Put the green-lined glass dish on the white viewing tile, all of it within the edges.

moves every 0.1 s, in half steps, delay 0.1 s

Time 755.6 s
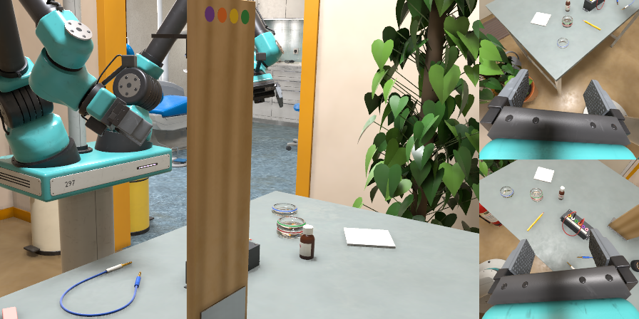C513 R456547504582557501518475405094 L518547641519554418402518489094

hold
R508504503
R521508509502502502500
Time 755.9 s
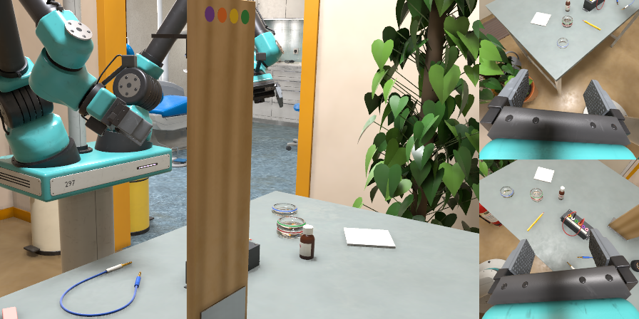C513 R456548504582557501518475405094 L518547641519554418402518489094

R541516517504502501500
R560522524506502503500
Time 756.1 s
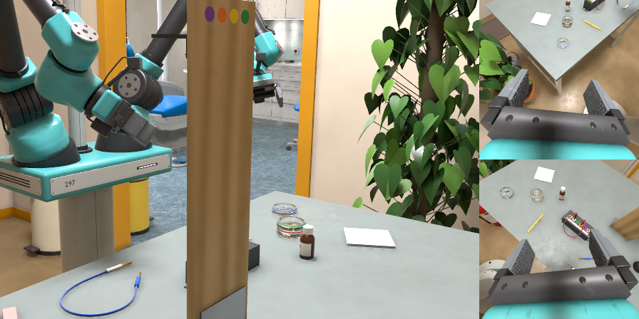C513 R459549505582557501518476404094 L518547641519554418402518489094

R577528530507504505500
R588532534509504505500
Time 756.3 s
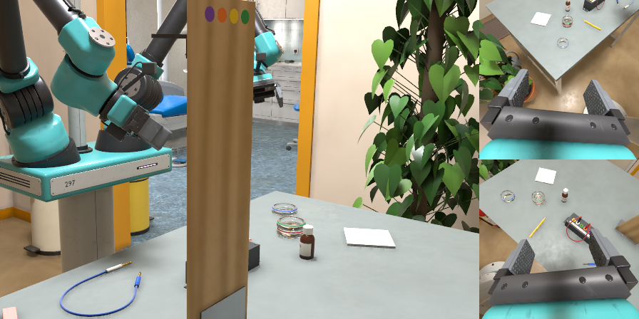C513 R469552509581559502517480404094 L518547641519554418402518489094

R594538535509504505500
R594540537509506505500
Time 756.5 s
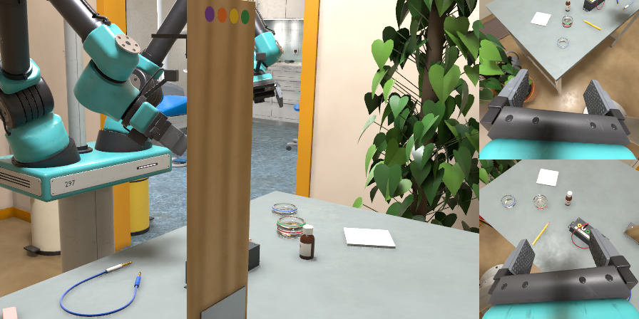C513 R479556513580560503516483403094 L518547641519554418402518489094

R592540538508506503500
R592544536508504503500
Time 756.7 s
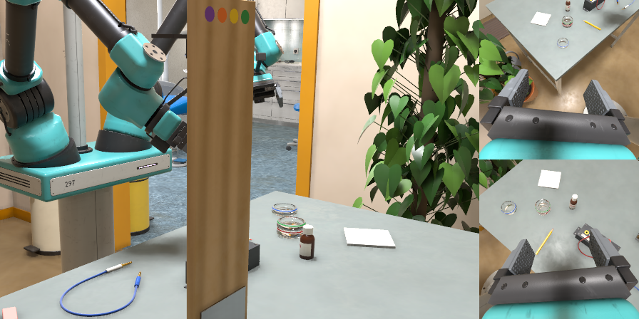C513 R486560516579561503514486402094 L518547641519554418402518489094

R590546534509504505500
R590548536509504505500
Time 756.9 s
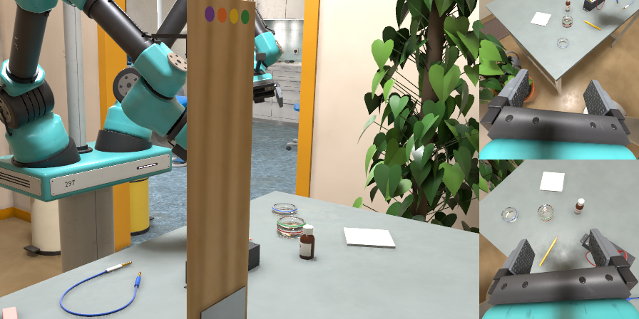C513 R499566521578563504513490401094 L518548641519554418402518489094

R588550536509506505500
R585554533509506505500
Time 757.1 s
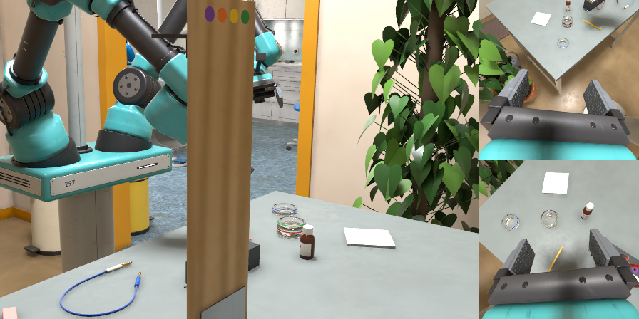C513 R506570524577564505512493401094 L518547641519554418402518489094

R579554531509504505500
R570550527508504503500
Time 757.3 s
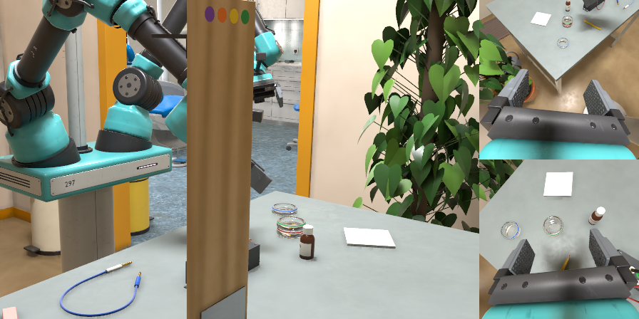C513 R517578529575565506510498400094 L518548641519554418402518489094

R553540521
R536532515
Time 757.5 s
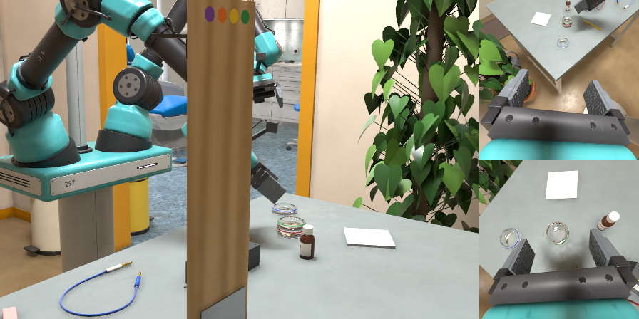C513 R523582531575566507509500400094 L518548641519554418402518489094

R519518507
R508508501500500500500
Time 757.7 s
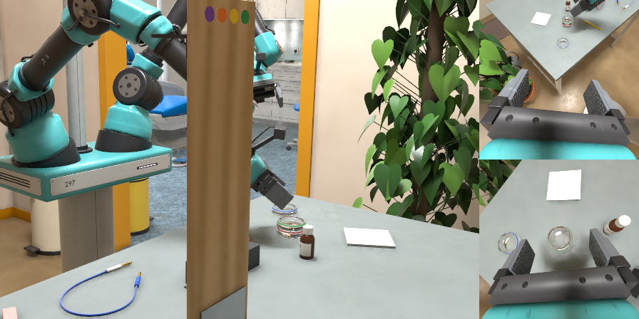C513 R526585532575565506508500400094 L518548641519554418402518489094

hold
hold
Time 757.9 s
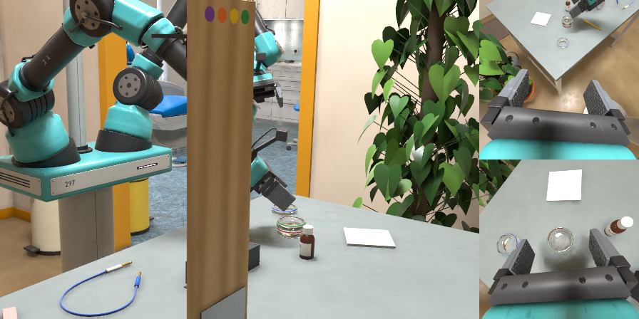C513 R526585532575566506509500400094 L518547641519554418402518489094

R500500500
R506508501
R513518504500500500495
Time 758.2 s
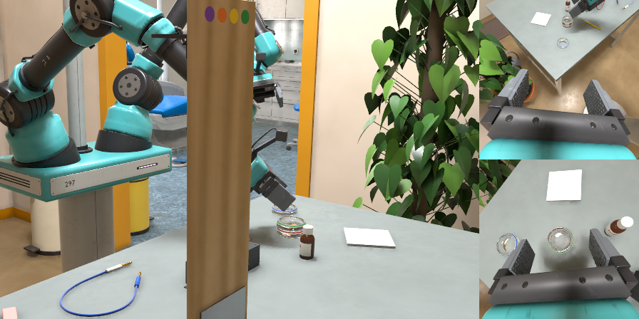C513 R526585532575566506508500400094 L518547641519554418402518489094

R519532505
R521540505500502500495
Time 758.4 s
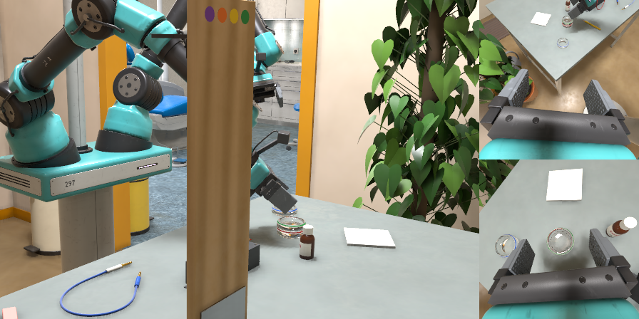C513 R528587533575566506509500400089 L518547641519554418402518489094

R521544505500502502495
R519540503
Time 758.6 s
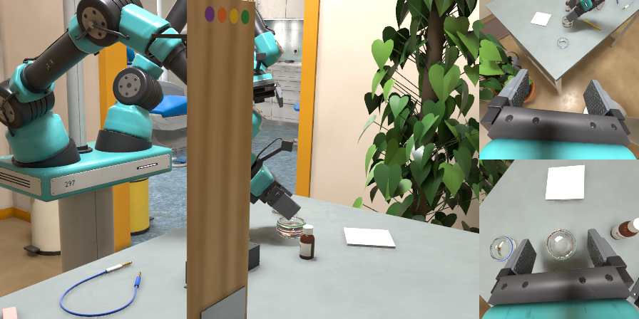C513 R530591533575566506508500400088 L518548641519554418402518489094

R513532504500500500497
R508522501
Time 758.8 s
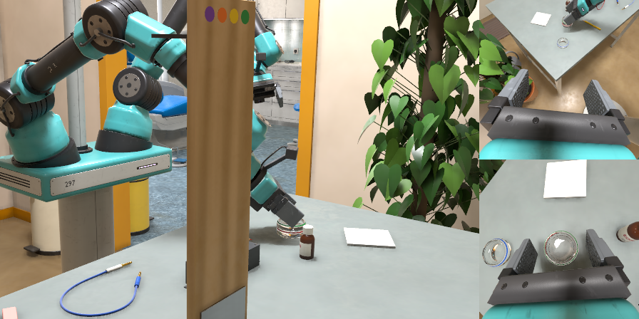C513 R532596534575566506508500400084 L518547641519554418402518489094

R504510499
hold
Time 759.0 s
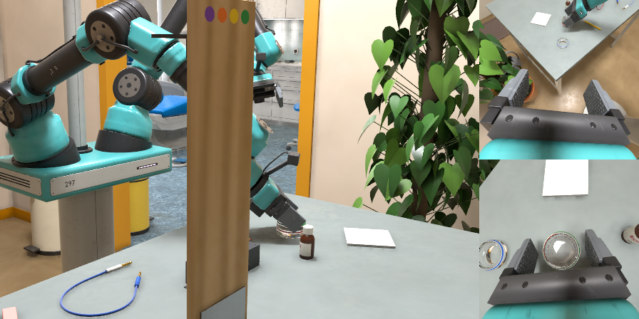C513 R533598534575566506508500400081 L518547641519554418402518489094

hold
R500498500500500500495
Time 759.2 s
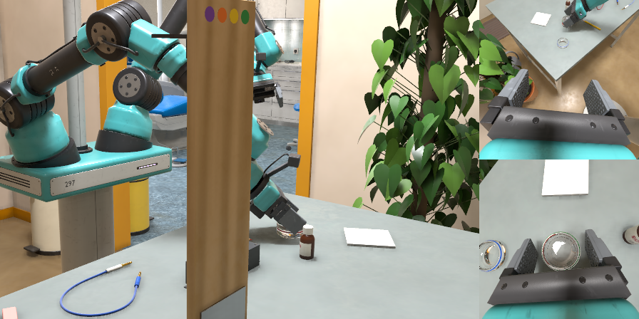C513 R533599534575566506508500400081 L518547641519554418402518489094

hold
R500500500500500500495
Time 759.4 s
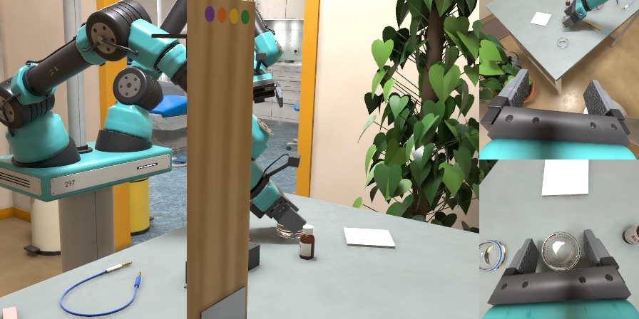C513 R533599534575566506508500400076 L518547641519554418402518489094

hold
R500500500500500500495
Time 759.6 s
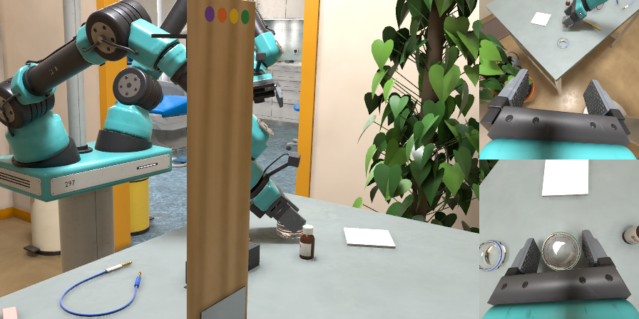C513 R533599534575566506508500400071 L518547641519554418402518489094

hold
R500500500500500500495
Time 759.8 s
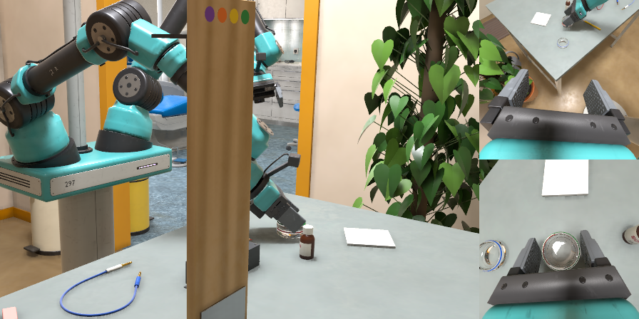C513 R533599534575566506508500400066 L518547641519554418402518489094

hold
hold
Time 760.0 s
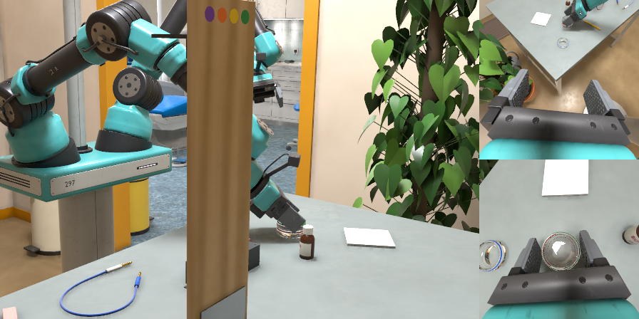C513 R533599534575566506508500400064 L518547641519554418402518489094

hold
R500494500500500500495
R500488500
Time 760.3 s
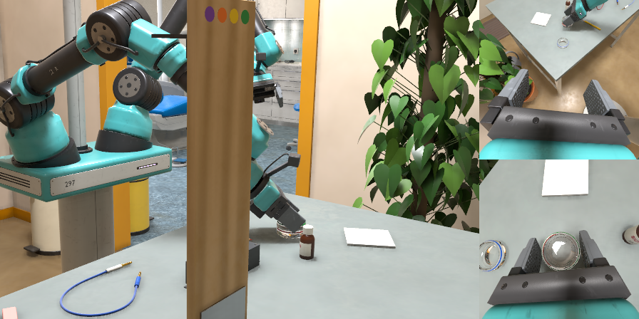C513 R533599534575566506508500400064 L518547641519554418402518489094

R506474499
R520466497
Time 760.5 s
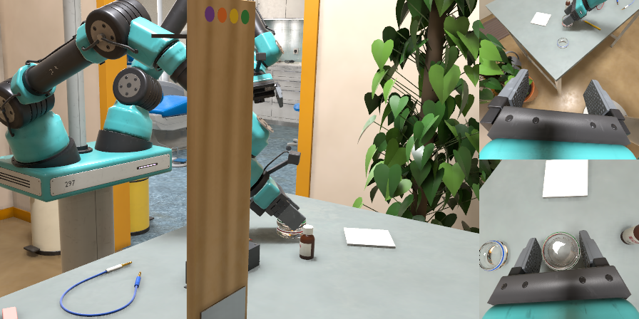C513 R533597534575566506508500400064 L518547641519554418402518489094

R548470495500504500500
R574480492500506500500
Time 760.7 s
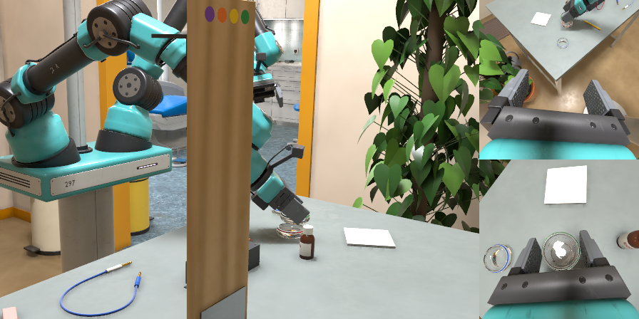C513 R538592533575566506507501400065 L518547641519554418402518489094

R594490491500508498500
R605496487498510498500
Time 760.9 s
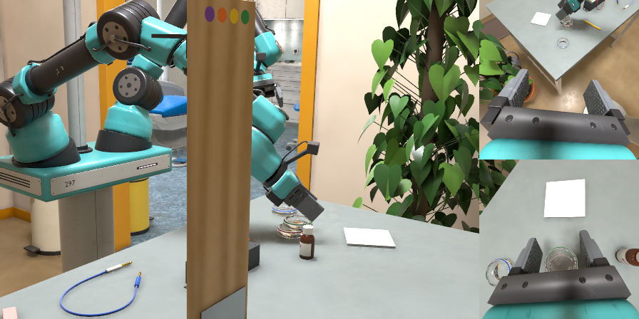C513 R547591532575566504505501400059 L518547641519554418402518489094

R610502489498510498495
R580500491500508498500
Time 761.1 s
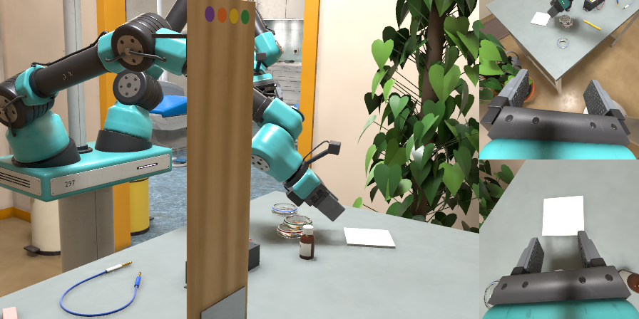C513 R559591531575566501501500400059 L518547641519554418402518489094

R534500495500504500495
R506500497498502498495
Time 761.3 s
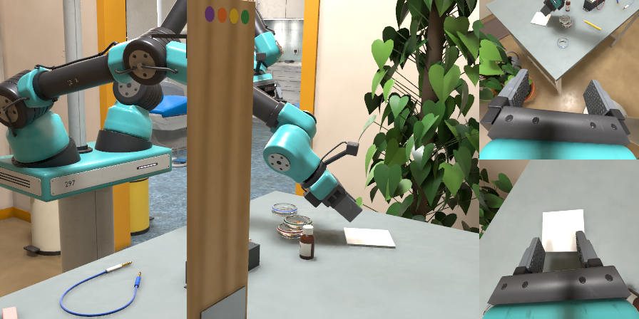C513 R564591530575566500500501400054 L518547641519554418402518489094

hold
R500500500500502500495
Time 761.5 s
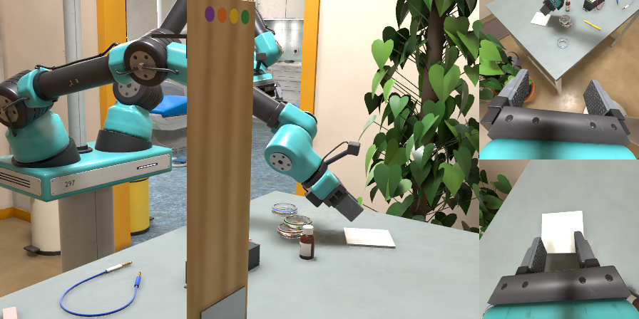C513 R564591530576566500500500400049 L518547641519554418402518489094

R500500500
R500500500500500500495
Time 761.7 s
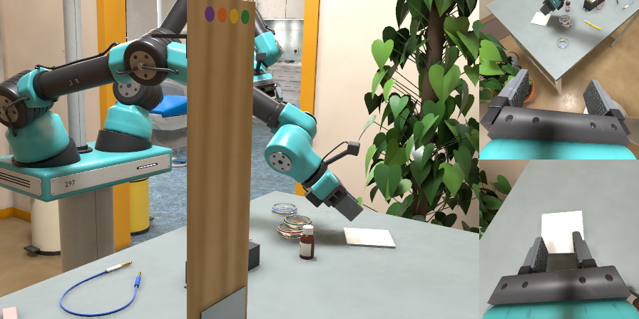C513 R564591530575566499499500400044 L518547641519554418402518489094

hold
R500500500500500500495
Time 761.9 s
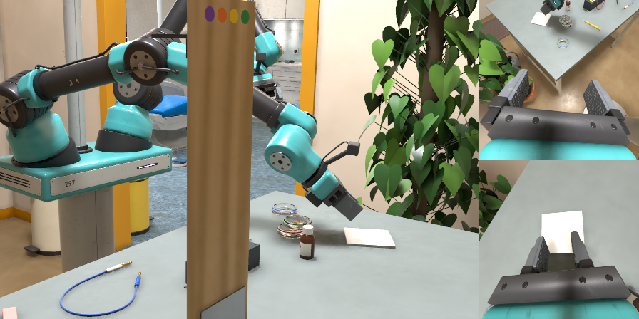C513 R564591530575566499499500400039 L518547641519554418402518489094

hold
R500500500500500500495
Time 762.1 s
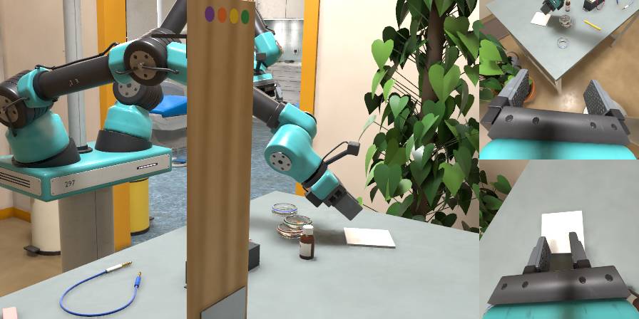C513 R564591530575566499499500400034 L518547641519554418402518489094

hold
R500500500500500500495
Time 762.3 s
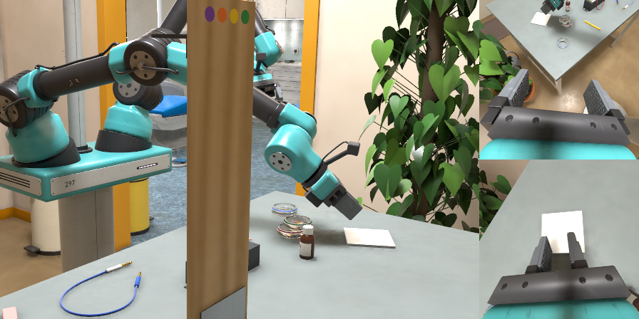C513 R564591530575566499499500400029 L518547641519554418402518489094

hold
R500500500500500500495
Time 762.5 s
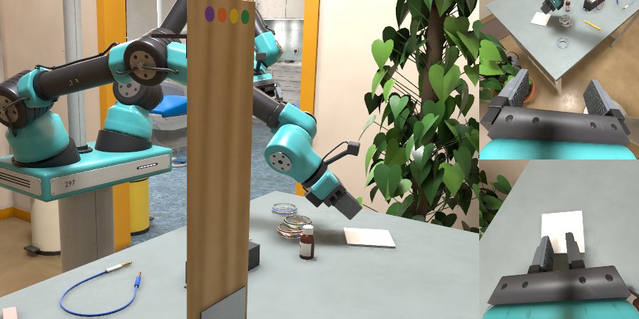C513 R564591530575566499499500400024 L518547641519554418402518489094

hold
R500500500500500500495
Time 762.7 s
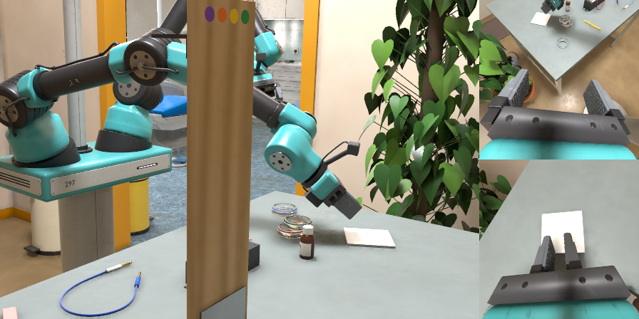C513 R564591530575566499499500400019 L518547641519554418402518489094

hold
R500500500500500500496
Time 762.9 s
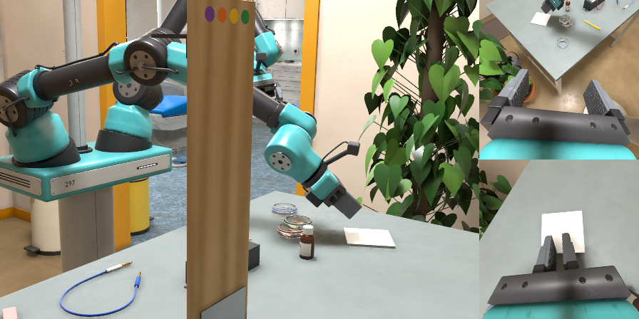C513 R564591530575566499499500400014 L518547641519554418402518489094

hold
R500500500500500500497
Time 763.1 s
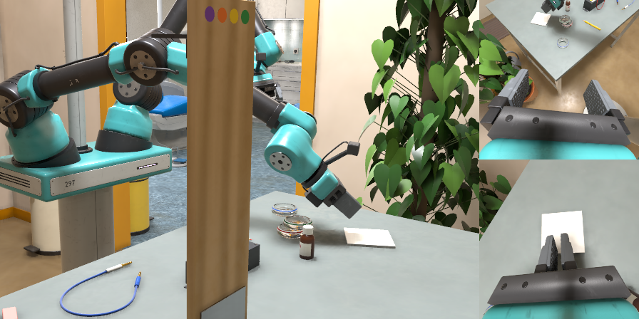C513 R564591530575566499499500400010 L518547641519554418402518489094

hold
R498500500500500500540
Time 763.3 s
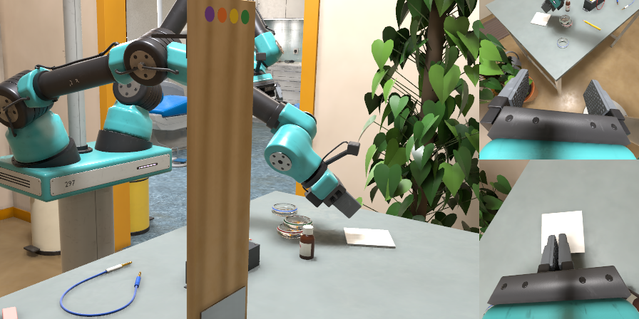C513 R564591530575566499499500400004 L518547641519554418402518489094

R486494502500498500540
R472488502500498500540
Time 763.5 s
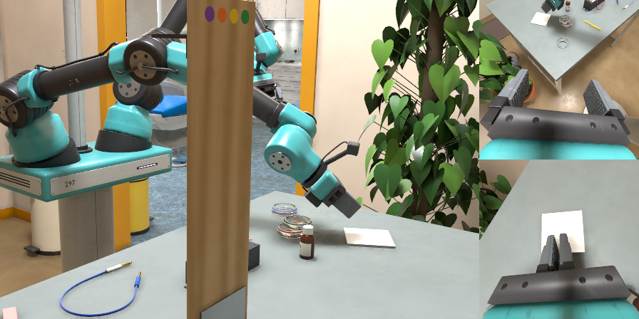C513 R563591530575566499499500400011 L518548641519554418402518489094

R452482505500496500540
R432480507500494500540
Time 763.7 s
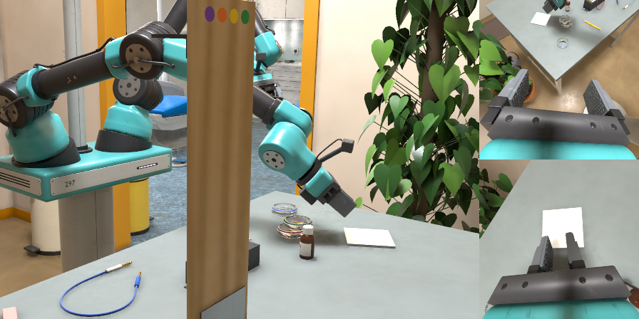C513 R559589531575566500500500400029 L518548641519554418402518489094

R414482506500494500540
R404488507500492500540
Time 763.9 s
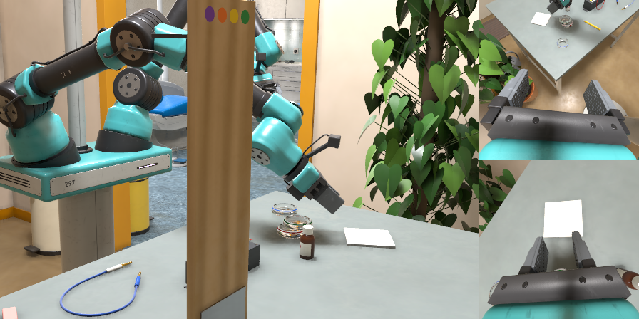C513 R551587532576565502502500400047 L518548641519554418402518489094

R410494508500492500540
R418498507502494502533
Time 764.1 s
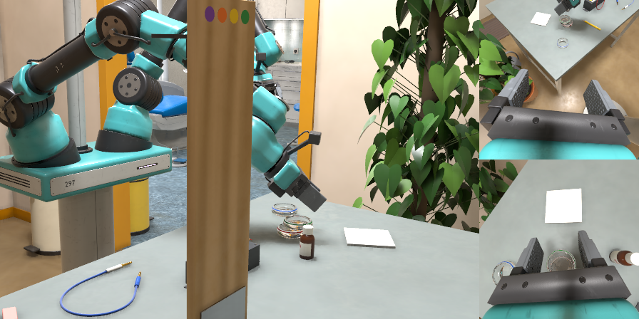C513 R541586532576565503505499400065 L518547641519554418402518489094

R438502507502494502500
R458504504
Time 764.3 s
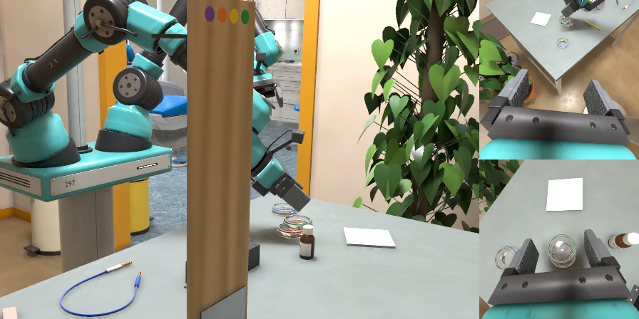C513 R533586533575566505507500400083 L518547641519554418402518489094

R480504503
hold
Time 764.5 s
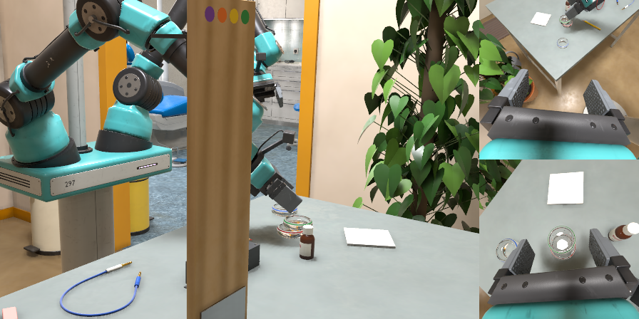C513 R529586533575566506508500400094 L518547641519554418402518489094

hold
hold
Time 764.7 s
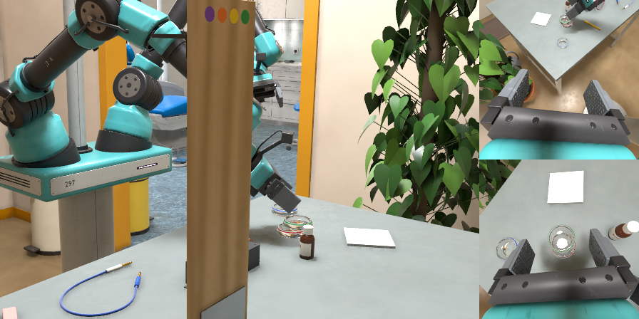C513 R529586533575566506508500400094 L518547641519554418402518489094

R506508501
R514516500500500500495
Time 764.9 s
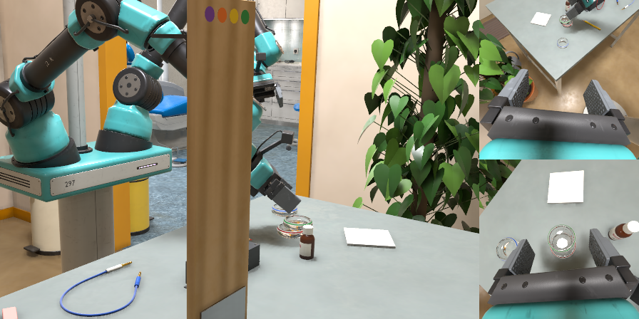C513 R529587533575566506508500400094 L518547641519554418402518489094

R522526501
R524532501498500500495
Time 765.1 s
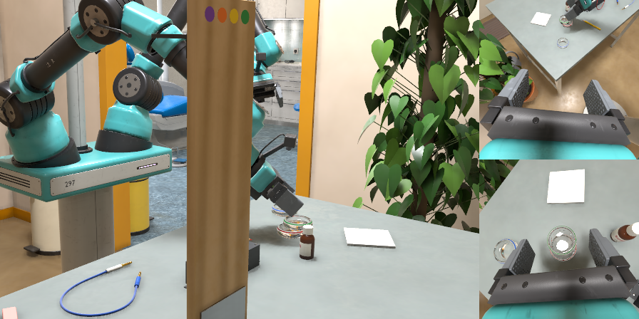C513 R532589533575566506508500400089 L518547641519554418402518489094

R525538503500500500495
R520534501500500500500
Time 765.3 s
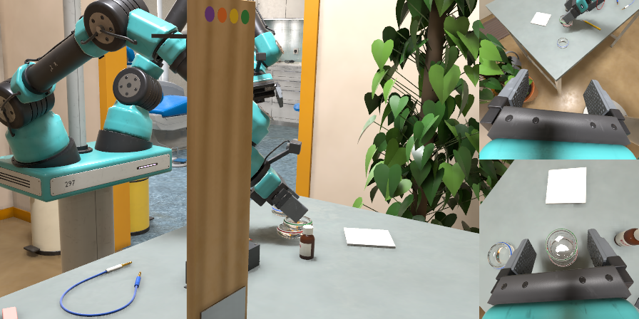C513 R534592534575566506508500400084 L518547641519554418402518489094

R512528500500500500497
R506520501
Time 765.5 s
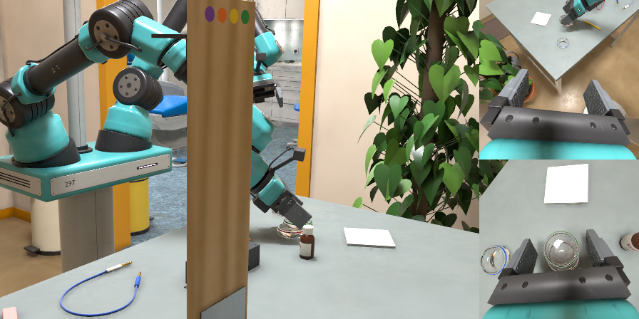C513 R536596534575566506508500400081 L518547641519554418402518489094

R504510499
hold
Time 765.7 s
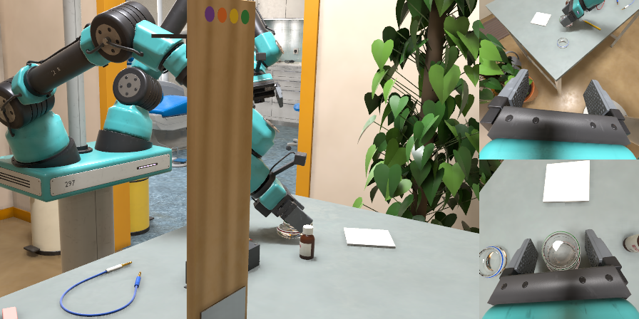C513 R536598534575566506508500400081 L518547641519554418402518489094

hold
R500500500500500500495
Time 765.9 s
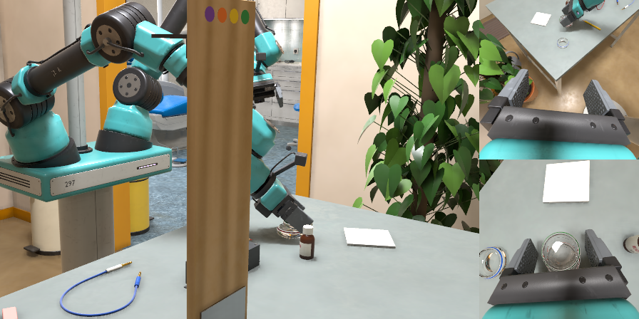C513 R536598534575566506508500400081 L518547641519554418402518489094

hold
R500500500500500500495
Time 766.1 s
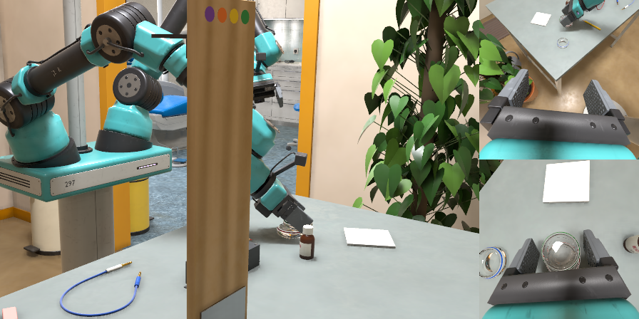C513 R536598534575566506508500400076 L518547641519554418402518489094

hold
R500500500500500500495
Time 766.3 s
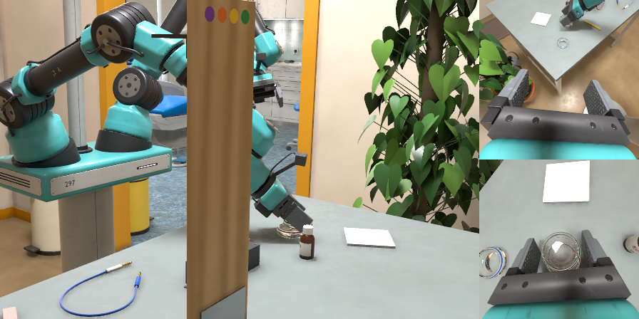C513 R536598534575566506508500400071 L518547641519554418402518489094

hold
R500500500500500500495
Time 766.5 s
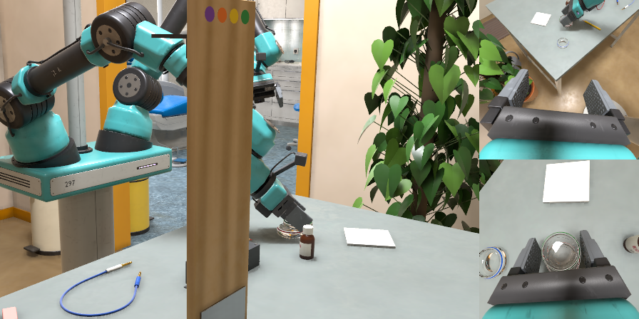C513 R536598534575566506508500400066 L518547641519554418402518489094

hold
hold
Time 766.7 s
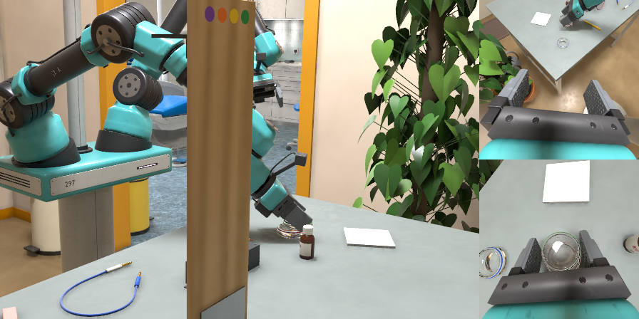C513 R536598534575566506508500400064 L518547641519554418402518489094

hold
R500494500500500500495
R500486500
R506474499
